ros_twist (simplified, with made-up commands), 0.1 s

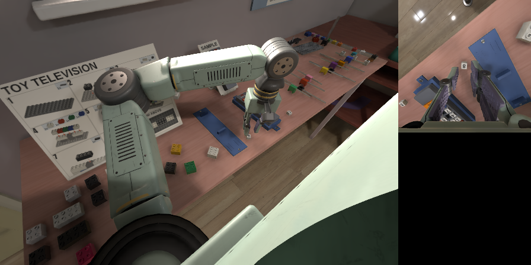R 417 -410 58, 0 -1 -100, 60 80 0, 24. Base. Camera 218 -44 496, 51 -37 -78, -58 -81 0

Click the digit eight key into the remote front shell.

twist: {linear: {x: 0.001, y: -0.006, z: -0.063}, angular: {x: -0.01, y: -0.02, z: -0.11}}
gripper: {position: 0.024}
cmd_vel: {linear: {x: 0.000, y: 0.000}, angular: {z: 0.00}}
